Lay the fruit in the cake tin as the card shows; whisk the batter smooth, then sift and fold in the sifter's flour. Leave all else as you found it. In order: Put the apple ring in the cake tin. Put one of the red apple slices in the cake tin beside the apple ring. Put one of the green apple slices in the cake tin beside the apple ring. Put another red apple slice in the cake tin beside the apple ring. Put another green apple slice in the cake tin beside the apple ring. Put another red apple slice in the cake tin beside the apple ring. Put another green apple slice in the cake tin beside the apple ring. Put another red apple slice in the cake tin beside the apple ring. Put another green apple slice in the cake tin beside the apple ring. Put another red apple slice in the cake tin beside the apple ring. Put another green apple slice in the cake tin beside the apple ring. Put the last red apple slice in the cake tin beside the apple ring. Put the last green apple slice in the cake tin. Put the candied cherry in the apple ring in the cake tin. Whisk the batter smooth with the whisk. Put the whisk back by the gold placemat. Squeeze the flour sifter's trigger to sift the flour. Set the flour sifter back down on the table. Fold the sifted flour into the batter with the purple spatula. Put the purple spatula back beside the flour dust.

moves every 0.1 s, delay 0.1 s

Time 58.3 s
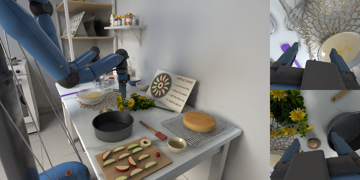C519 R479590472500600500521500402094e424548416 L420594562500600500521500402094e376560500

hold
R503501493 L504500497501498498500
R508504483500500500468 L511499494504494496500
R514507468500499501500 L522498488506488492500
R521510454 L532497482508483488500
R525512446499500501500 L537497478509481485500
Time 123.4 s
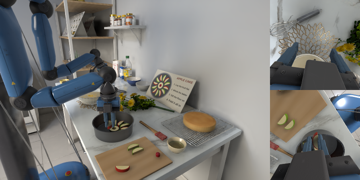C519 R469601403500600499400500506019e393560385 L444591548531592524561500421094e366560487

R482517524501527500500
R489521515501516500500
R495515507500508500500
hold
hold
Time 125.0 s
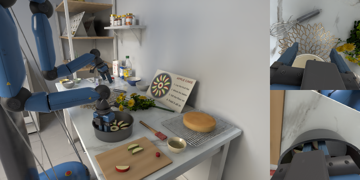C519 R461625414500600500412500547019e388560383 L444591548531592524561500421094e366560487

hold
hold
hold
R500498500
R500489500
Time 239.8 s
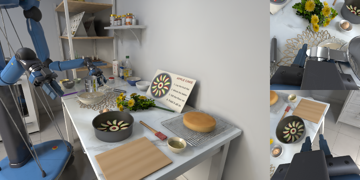C519 R416567404565570469457500410026e313560453 L436595544561564454439501421045e321560562

hold
hold
hold
L499490503
L498480509499498501500
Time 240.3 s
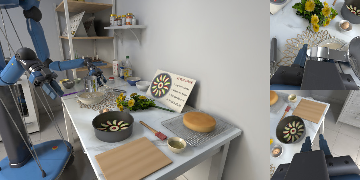C519 R416567404565570469457500410026e313560453 L436595544561564454439501421044e321560562

L494481528499494501500
L490487547500490501500
L488493558500487500500
L488497562500485500500
L488500562500485500500
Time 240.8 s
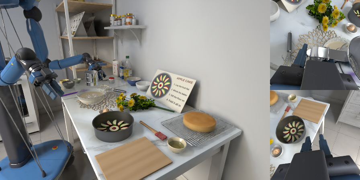C519 R416567404565570469457500410026e313560453 L432587562566564462450500413044e317560562

L487501562500485500500
L487502562500485501500
L487503563500485501500
L486504563500485500500
L485506562500485500500
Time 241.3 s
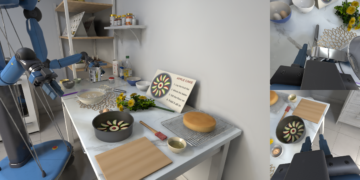C519 R416567404565570469457500410026e313560453 L425588596574565481476499403044e316560563

L484510561500486500500
L484514560500487500500
L484520558500488501500
L485526555500489501500
L487535546500491500500
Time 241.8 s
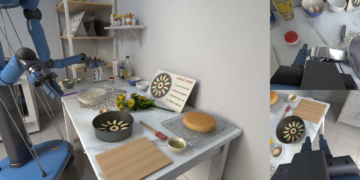C519 R416567404565570469457500410026e313560453 L417594629576565500500499400044e320560569

L490542535500494500500
L494540520
L497534507
L499525501500499501500
L499516499500499500510
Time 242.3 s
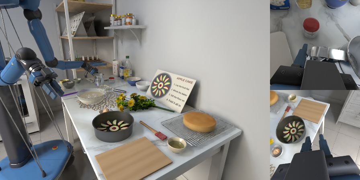C519 R416567404565570469457500410026e313560453 L413614645576565507509500400044e324558577

L500507499500500500509
L499502500
hold
hold
hold
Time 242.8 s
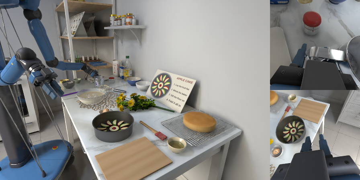C519 R416567404565570469457500410026e313560453 L412619645576565508510500400054e324558577

L499499500
L492493499
L485487498
L488490499
L496496499
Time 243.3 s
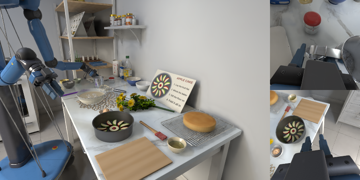C519 R416567404565570469457500410026e313560453 L409616645576565507510500400053e322559575

hold
hold
hold
hold
L485485498
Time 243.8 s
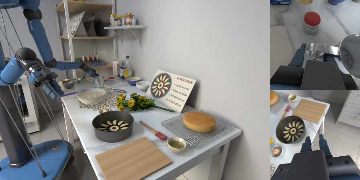C519 R416567404565570469457500410026e313560453 L408615644576565507510500400053e322559574

L471471494502503501493
L471465483509511507500
L479465472516519513500
L484473465519523517500
L486484463518525519500
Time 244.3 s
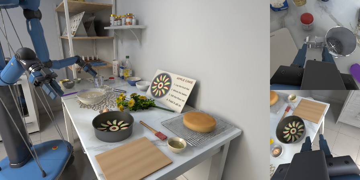C519 R416567404565570469457500410026e313560453 L397601638570571505494513401046e316560566

L486492464517526520500
L484495465516527520500
L482497464514528520500
L481498463512528521500
L481499463511529520500
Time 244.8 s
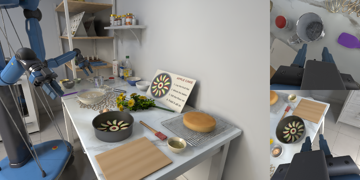C519 R416567404565570469457500410026e313560453 L388596618542591504441530425046e311560559

L481499463510530519500
L479499462508531518500
L478499461506532517500
L477500460504533516500
L477501460503534514500
